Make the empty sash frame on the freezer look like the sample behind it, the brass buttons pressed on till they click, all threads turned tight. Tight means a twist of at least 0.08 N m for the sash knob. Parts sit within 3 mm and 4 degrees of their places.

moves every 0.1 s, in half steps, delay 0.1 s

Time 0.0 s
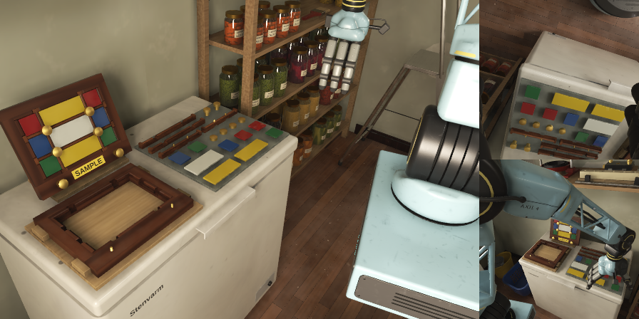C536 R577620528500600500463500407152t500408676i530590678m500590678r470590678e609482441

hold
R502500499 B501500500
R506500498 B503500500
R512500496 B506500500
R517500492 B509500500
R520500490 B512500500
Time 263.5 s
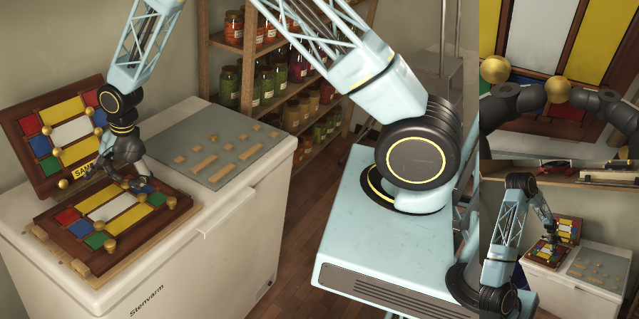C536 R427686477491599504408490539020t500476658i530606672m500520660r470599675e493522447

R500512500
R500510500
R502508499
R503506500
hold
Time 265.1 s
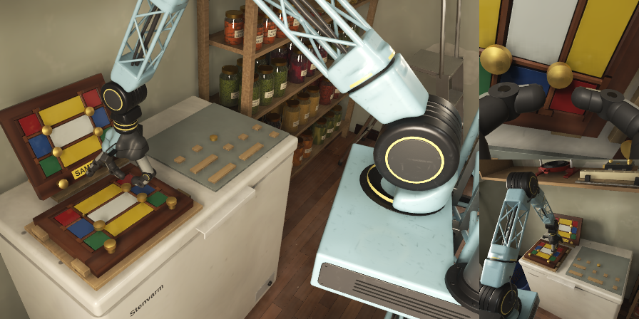C536 R431681483490599504408490539028t500473658i530615666m500524660r470610668e497519449

R573470600499500498500i500506495r500515489
R580478610i500505496r500510492
R581488614499500496500i500505496r500506495
R581492614
R580496613i500505495r500502498
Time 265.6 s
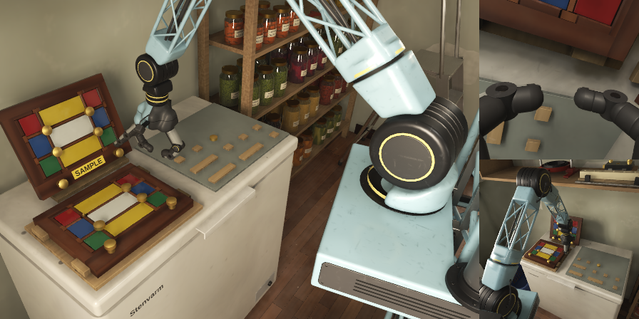C536 R451677511492600503408492539029t500473658i530621661m500525660r470624657e511516465

R583500613499500498500i500504496
R583504613i500504496
R583508613499500496500i500503497r500503497
R581512612
R579518611
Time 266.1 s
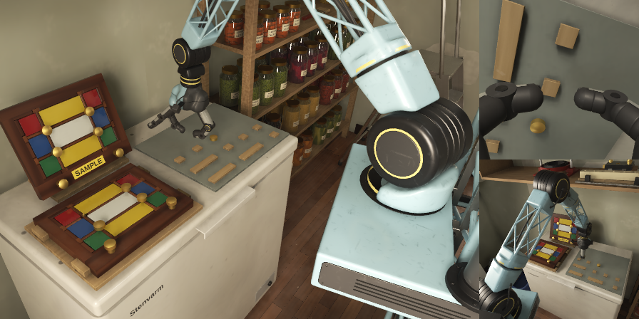C536 R472679539495600502408494539029t500473658i530619662m500525660r470622659e524519482

R575528604i500503497
R567536592500500500500i500506495
R546542565
R527540540i500505496
R511526514502500499500i500503497
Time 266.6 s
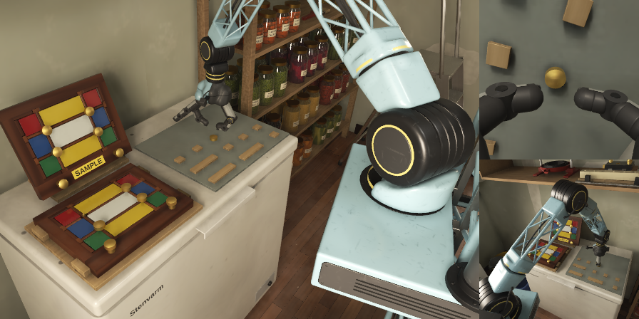C536 R485688557495600502408495538029t500473658i530623658m500525660r470622659e532529496

hold
R499500498
hold
hold
hold
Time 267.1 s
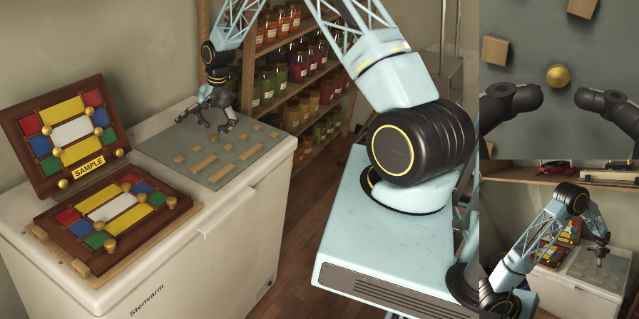C536 R485688557495600502408495539029t500473658i530625657m500525660r470622659e531530496

R499510498
R499520498
R499530498
R499532498500498500500
R499528498
R500520500
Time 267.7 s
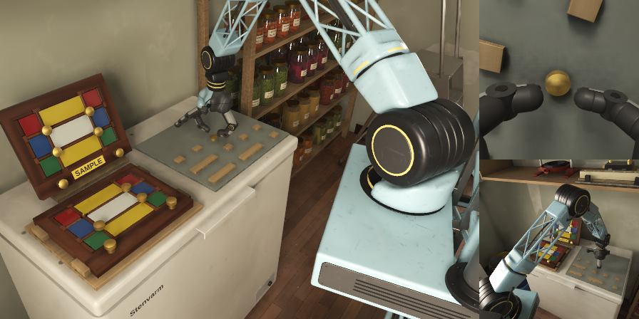C536 R484695557495600502408495538029t500473658i530625657m500525660r470622659e529535499

R500508500
hold
hold
R500500500
hold
Rt500504500m500496500r500503498
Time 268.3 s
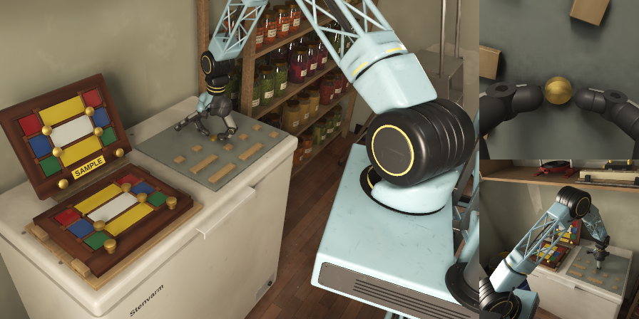C536 R484696557495600502408495538029t500473658i530625657m500525660r470622659e529535499

R500502500t500505500m500495500
Rm500495500
R500502500500500503500t500504500m500495500
Rt500499500m500499500
R502498499t500500499i500499501m500497498r500499501
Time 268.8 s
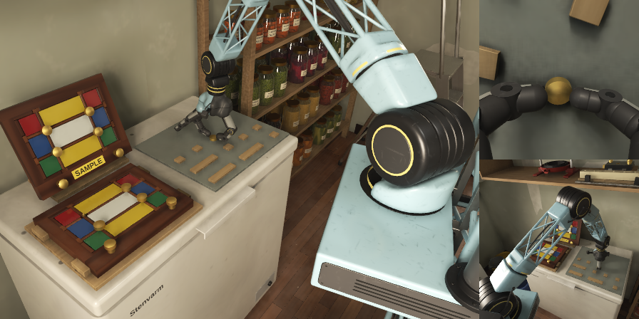C536 R484696557494600502408494538020t500477658i530625657m500520661r470624657e530535500

R502498499501500502500t500501498i500494505m500495497r500494505
R500494500t500503499i500493506m500494498r500493506
R501490502i500492506m500494498r500492506
R498486501t500504498i500492506r500492506
R496478495t500505498i500492506m500492497r500492506
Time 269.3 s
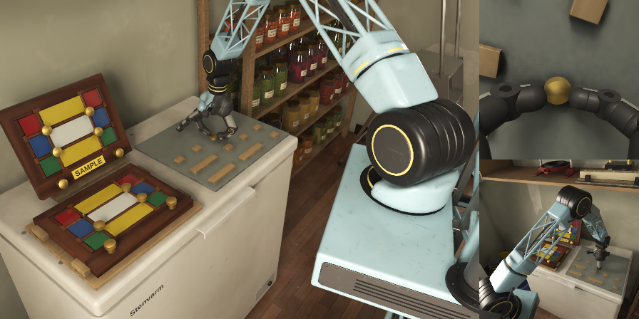C536 R484695557493600503408493538020t500476658i530614665m500519660r470614665e531534499

R492466489t500506498i500492505m500491496r500492505
R478458471i500492505r500492505
R461454444t500507497i500492505m500489495r500492505
R443456420i500492505r500492505
R431464404500500500500i500492505r500492504
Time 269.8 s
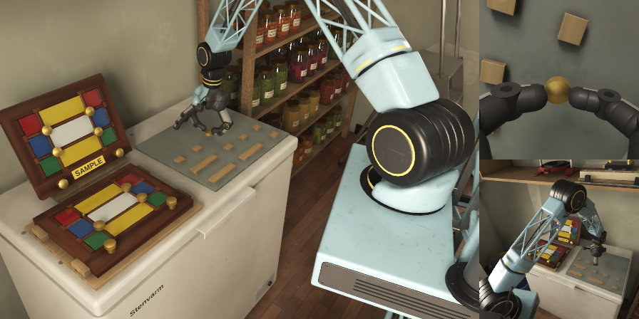C536 R475684545493600503408492538019t500477658i530602673m500519661r470602673e528525490

R425474396i500494503m500489494r500493503
R421480394
R421484394i500498501r500497502
R421486394i500497501r500498501
R422490393498500501500
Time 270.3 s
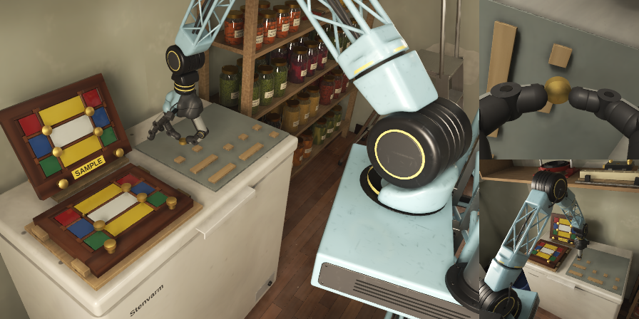C536 R456680518493600503408492538019t500477658i530596676m500519661r470595676e515519474

R422492393
R423494395500500503500
R422496393
R422496393
R421498392
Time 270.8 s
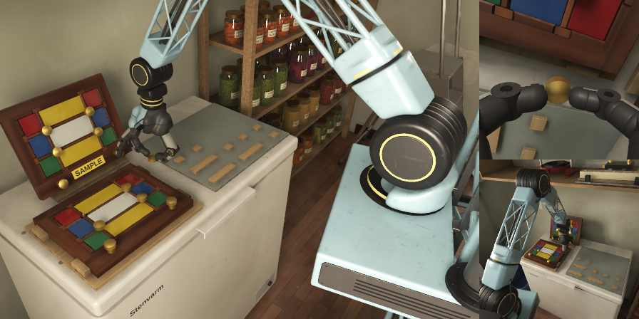C536 R436678491492600503408491538019t500477658i530594676m500519661r470595676e504517457

R422500393500502500500
R423500395501502502500
R422502396
R422504393
R423508398
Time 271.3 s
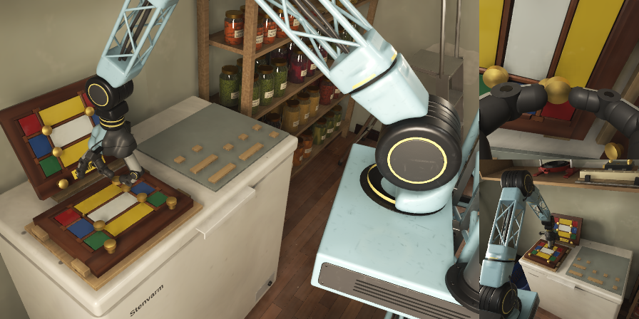C536 R416679464491600503408490539019t500477658i530595676m500519661r470595676e492520439

R428512404
R443518420
R460522443
R479518468
R489508488500500503500
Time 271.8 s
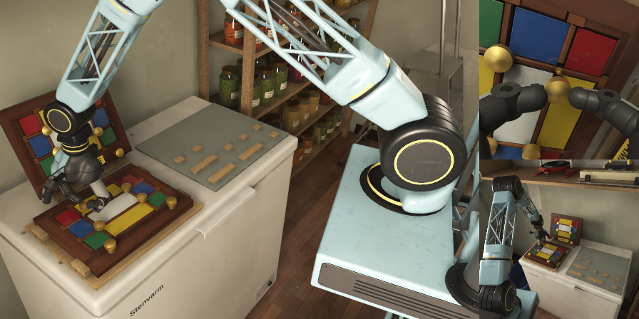C536 R405683449491600504408491539019t500477658i530595676m500519661r470595676e483526427

hold
hold
hold
R503508500
R503514500
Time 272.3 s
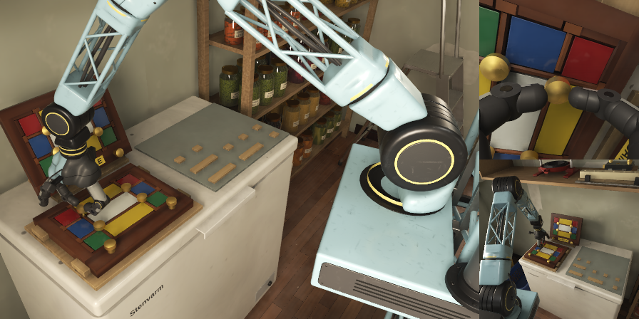C536 R405684449490599503408490539019t500477658i530595676m500519661r470595676e483526427

R502518499502500499500
R499512498
R499510498
R501510502
R501510502
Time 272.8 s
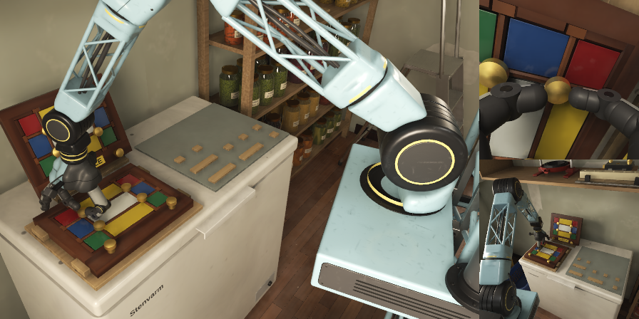C536 R405688449491599504408490539019t500477658i530595676m500519661r470595676e481529427

hold
R501504502
hold
R501502502
hold
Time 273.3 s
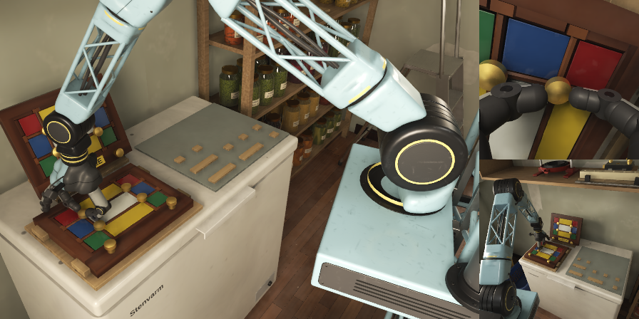C536 R405688449491599504408490539020t500477658i530595676m500520661r470595676e481529427

hold
Rt500503499m500494497
R501500502t500499500m500499500
R501498502m500501500
R501496502
R500490500t500498500m500502500
R500484500t500496500i500511494m500505500r500511494
R500482500t500497500i500519489m500504499r500517491
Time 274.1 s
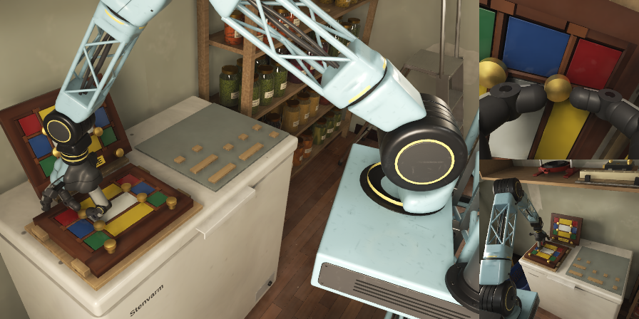C536 R405687449491599504408490539022t500475658i530595676m500521661r470595676e482528427

R500484500i500520488r500517490
Ri500518488r500515490
Ri500512491r500513490
Ri500508494
Ri500504496r500507495
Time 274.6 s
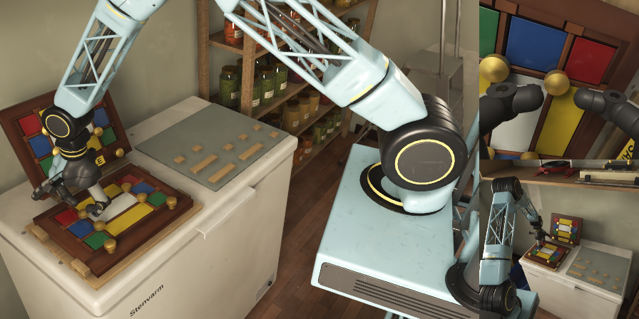C536 R405685449491599504408490539028t500473658i530622659m500524660r470621660e483527427

Ri500502498
Rt500504500m500496500
Rt500505500i500503497m500495500
R500500500499500498500t500505500m500495500
Rt500504500m500495500
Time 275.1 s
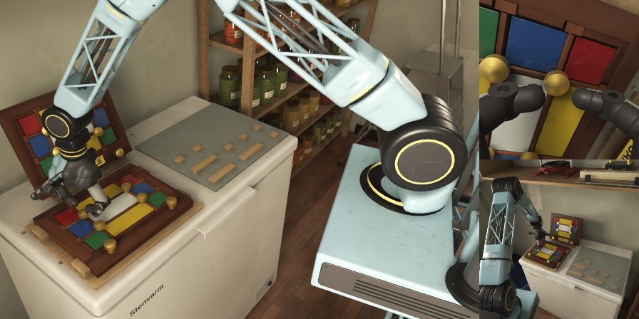C536 R405685449491599504408490539021t500476658i530620661m500521660r470625657e483527427

Rt500503500m500495500
R500500500t500503500m500495500
Rt500503500m500495500
Rt500504500m500495500
R499502498t500504500m500495500
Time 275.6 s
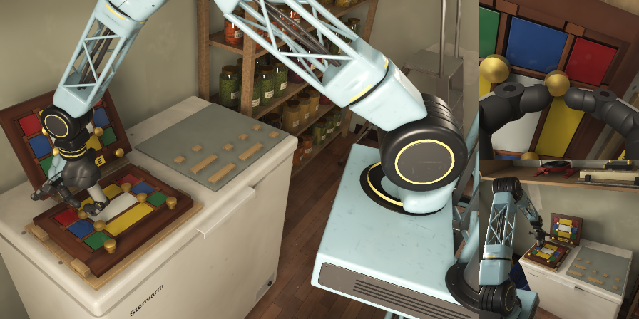C536 R405685449491600504408491539009t500481658i530620661m500513660r470625657e483527427

Rt500504500m500495500
R500506500t500505500m500495500
R498512501t500505500
R500520500t500505499
R500520500t500505500
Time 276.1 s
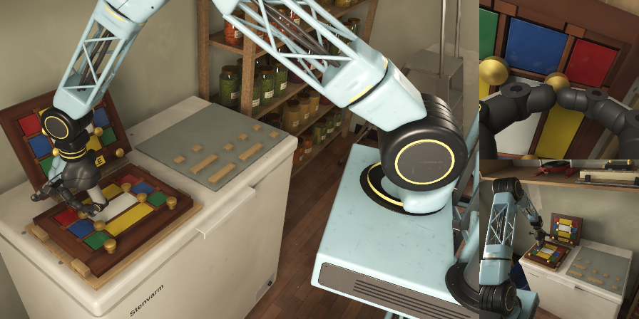C536 R405687449491600504408491539000t500487658i530620661m500508660r470625657e482529427

R500524500t500504500
R500530500
R498534501t500499500m500498499
Rt500501499i500502498m500494498r500498502
R498526501t500504499i500497502m500491497r500493506
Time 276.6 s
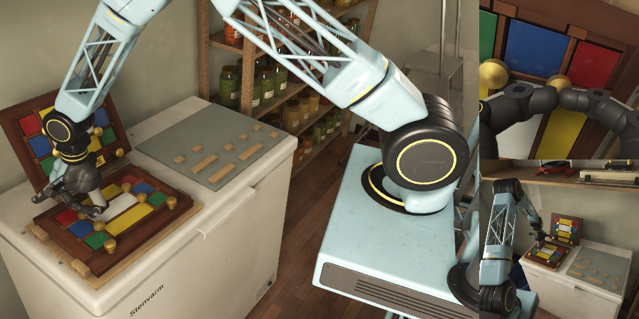C536 R405688449491599504408490539000t500487655i530620661m500509657r470624657e481529427

R498516501i500494505m500491498r500492507
R500504503i500494505r500492507
R500494503i500496503r500492506
R500486503i500496503r500492506
R498480501r500493505
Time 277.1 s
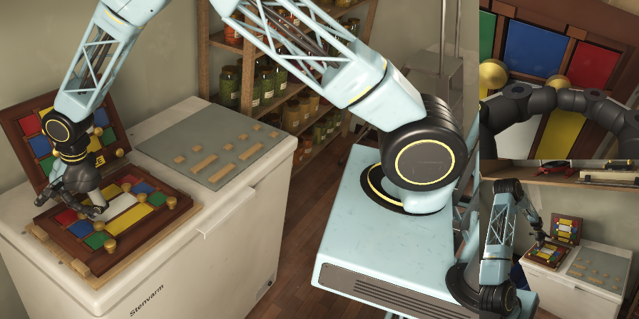C536 R405687449491600504408491539000t500487656i530612668m500506658r470613666e482528427

R500482500t500505498i500497502r500495504
Rr500498501
Rm500492496
R500500500r500501499
hold
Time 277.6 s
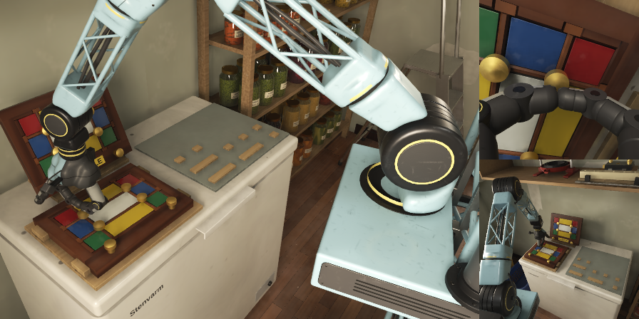C536 R405684449491600504408491539000t500488657i530608670m500506659r470604673e483527427

R506486495i500499501m500493496r500504498
R514468489t500501500i500497502m500499499r500502499
R538466471t500499500i500502499m500499500r500506496
R564486449i500506496m500500499r500507495
R566516448i500508494m500499499r500508494
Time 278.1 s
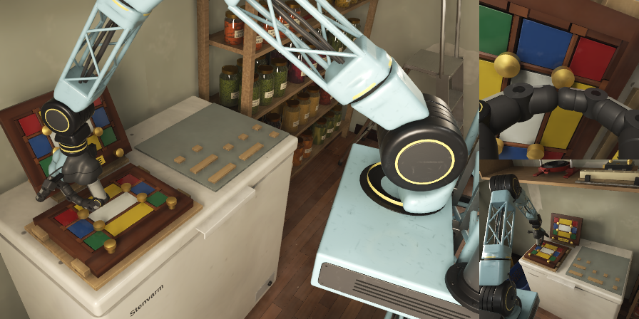C536 R412680444491600504408490539000t500487657i530608670m500507659r470607671e487520423

R544536465i500507495r500508494
R519542486t500501500i500505496
R506536495i500505496r500507495
R502524499i500504497
R501518502m500498499r500505496
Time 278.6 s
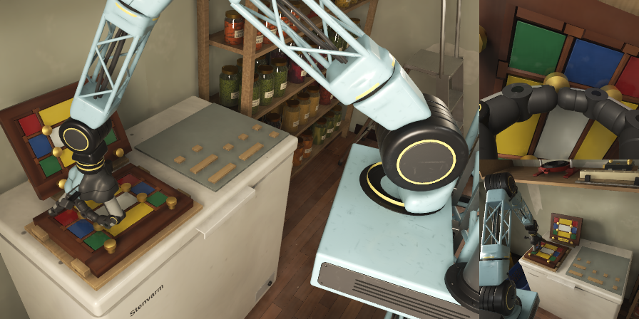C536 R418687439491600504408490539000t500487656i530612667m500508659r470614666e486522421

R500522503t500503500m500494498
R498528501t500505499i500499500m500491497r500498501
R498530501i500496503r500497502
Ri500495503r500498502
R498522501i500498501
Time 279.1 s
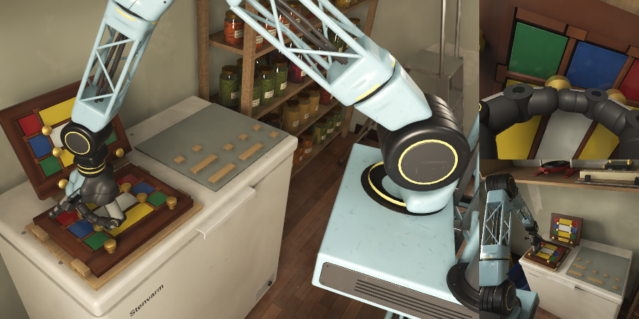C536 R418688439491600504408490539000t500488654i530611669m500507656r470608670e485523422

R500512503i500499501r500500499
R501502502r500499501
R501492502i500503498r500496503
R500484500r500494503
R498480501m500492496r500499501
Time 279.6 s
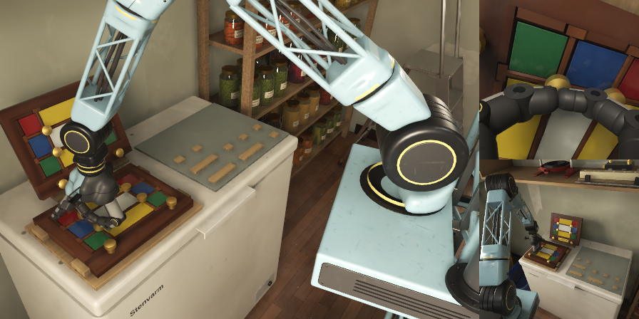C536 R418687439491600504408491539000t500488656i530606672m500506659r470607671e486521421

R498482501r500501499
Rr500499500
Rr500501499
hold
hold
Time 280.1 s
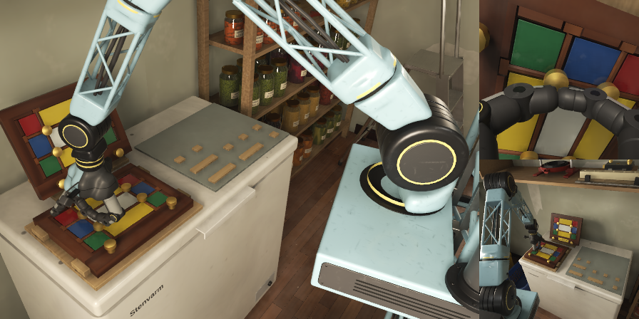C536 R418684439491600504408491539000t500488657i530605672m500506659r470601675e487520421

R502482503
R510464513t500501500i500499500m500498499r500502499
R529450536t500499500i500504497m500500499r500506496
R550452563i500508495m500500499r500509494
R568472587i500512492m500499499r500510493
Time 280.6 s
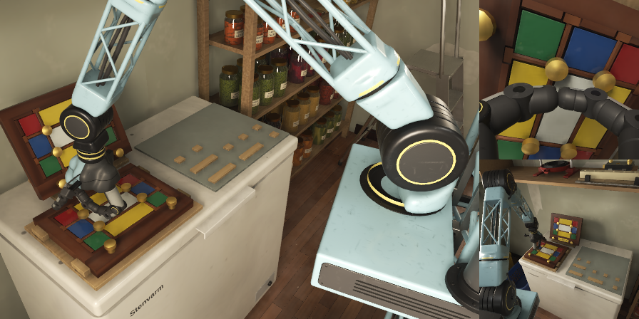C536 R421677443491600504408490539000t500487657i530603674m500508659r470604673e494513425

R575494596i500511492r500510493
R573522590r500508494
R559542576i500506496r500507495
R539552548t500501500
R519550526m500498499
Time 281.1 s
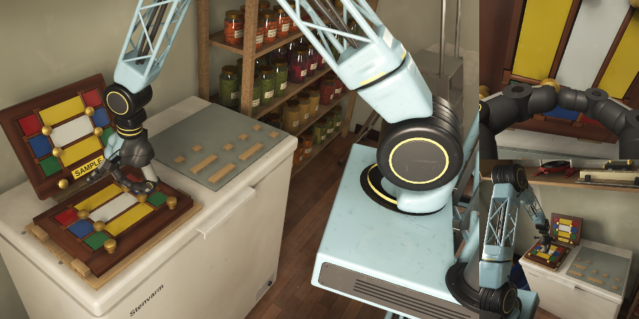C536 R438680465491600503408491539000t500487657i530613667m500508659r470613667e499513440

R506538508
R503528500r500501499
R500520500t500501500
R500520500t500501500m500497499
R500524500t500503500m500494498
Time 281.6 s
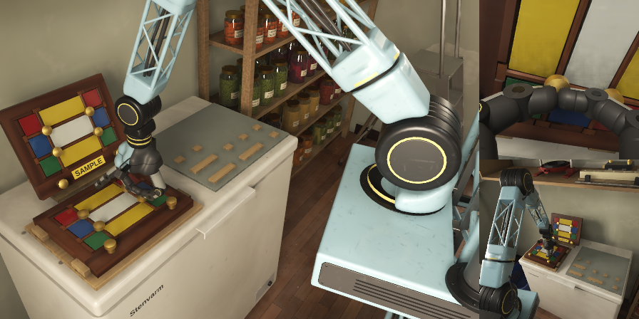C536 R439687466491600504408490539000t500488655i530616664m500507658r470614666e496517442

R500530500t500505499i500497502m500491497r500501499
R500530500t500505500i500495504r500498501
Ri500493505r500497502
R500518500i500493505
R500510500i500496503r500501499
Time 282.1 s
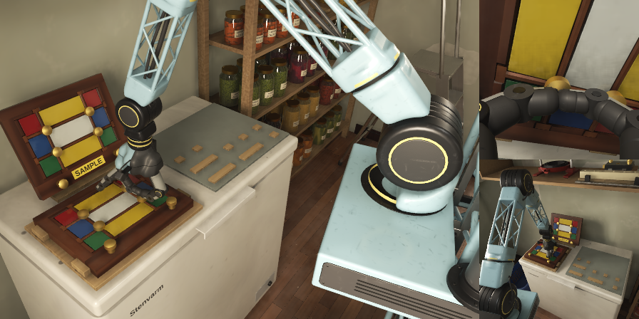C536 R439688466491600504408490539000t500489653i530610669m500507656r470607671e495518442

R500498500i500498501
R500488500
R500482500r500504498
R500480500i500503498
R500486500
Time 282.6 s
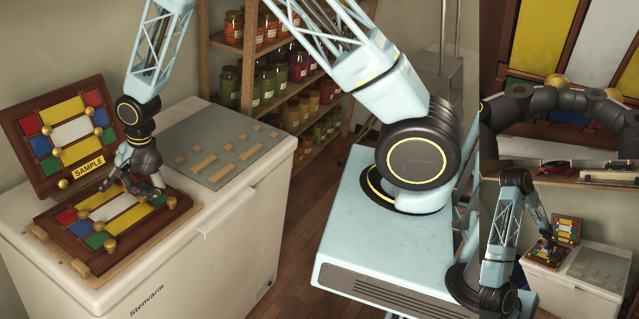C536 R439686466491600504408491539000t500488657i530602674m500507659r470605672e497515442

Rr500501499
Rr500499501
Rr500497501
hold
R495490504t500501500i500501500m500496499r500495503
R487470510t500499500i500505497m500499499r500496502
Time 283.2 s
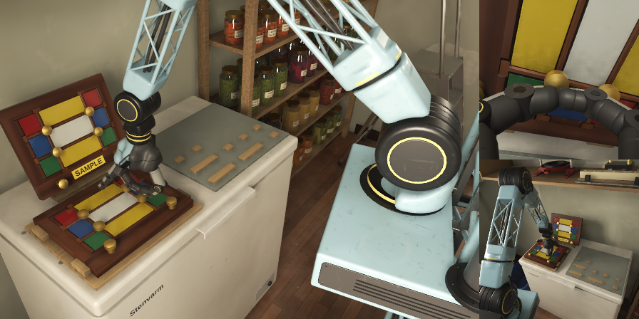C536 R439684466491600504408491539000t500488657i530604673m500507659r470604672e498515441

R466466525i500508495m500499499r500499500
R440482547i500508494r500504497
R434512552500502500500i500507495r500507496
R450536540r500506496
R478542517t500501500i500506495m500498499r500504497
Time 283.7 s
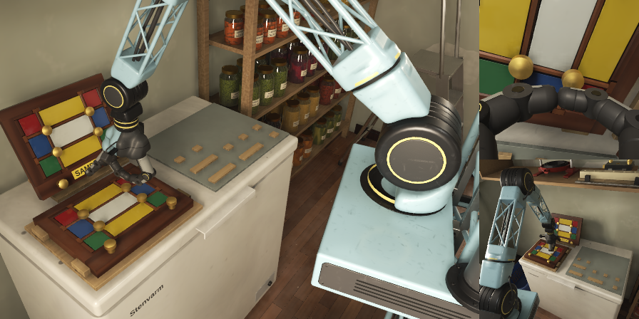C536 R427682476492600504409491540000t500487657i530613667m500507660r470607670e495520445

R494534505r500503498
R498526501
R500520500i500504497
R502522499t500502500i500506495m500497499r500501499
R502528499t500504499i500505496m500493497r500498501
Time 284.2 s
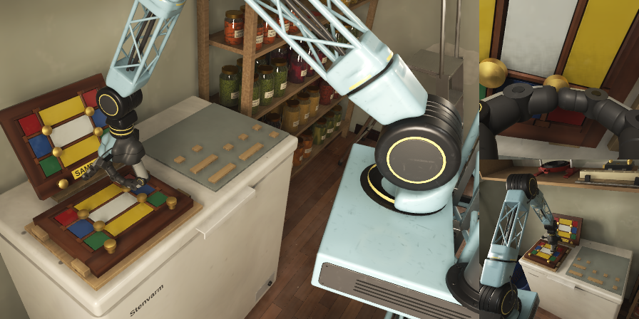C536 R426687477491600504409490540000t500488656i530611668m500508658r470610668e492524447

R502530499t500505499i500501499m500490496r500493504
R500530500i500499501m500491498r500492505
R500524500i500499501r500492505
R500514500r500492504
R500504500i500499500r500493503
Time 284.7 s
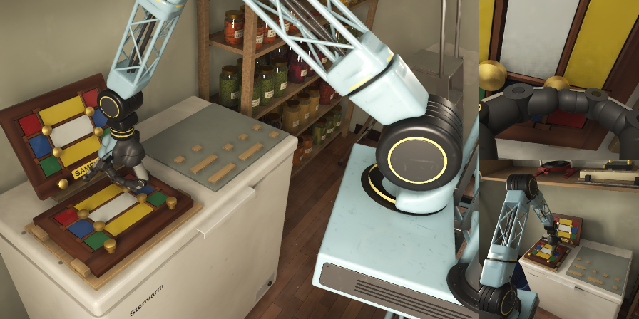C536 R426688477491599504409490540000t500488654i530609669m500507656r470602673e492524447

R500494500i500499501r500495502
R502486499i500499501
R502482499i500496502m500492496r500498501
R502482499t500505498i500499501
hold
